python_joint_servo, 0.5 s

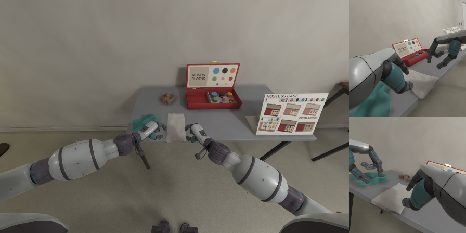R joints 16 47 -43 123 -14 -31 73, 555 -82 93, 43 42 -80, 84 14 53, 15, tips 21 33 153, 23 83 155, 8 55 93. L joints 40 59 -68 119 -19 -18 91, 555 79 104, 31 -52 -79, -77 36 -53, 15, tips 22 -33 154, 23 -83 155, 9 -54 93. Torso joints 554. Base. Head 0 48. Camera 128 0 732, 67 0 -74, 0 -100 0
right.servo_j([0.283, 0.817, -0.746, 2.139, -0.236, -0.549, 1.270])
right.gripper.move(0.015)
right.move_thumb(0.021, 0.033, 0.153)
right.move_index(0.023, 0.083, 0.155)
right.move_middle(0.008, 0.055, 0.093)
left.servo_j([0.698, 1.023, -1.182, 2.077, -0.340, -0.306, 1.590])
left.gripper.move(0.015)
left.move_thumb(0.022, -0.033, 0.154)
left.move_index(0.023, -0.083, 0.155)
left.move_middle(0.009, -0.054, 0.093)
torso.move(0.554)
base.move(0.000, 0.000, 0.000)
head.move(0.000, 0.837)

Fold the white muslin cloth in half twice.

right.servo_j([-0.024, 0.629, -0.529, 2.117, -0.612, -0.368, 1.403])
right.move_thumb(0.022, 0.033, 0.153)
left.servo_j([0.273, 0.872, -0.871, 2.127, -0.729, -0.486, 1.756])
left.move_index(0.022, -0.083, 0.155)
head.move(0.002, 0.836)
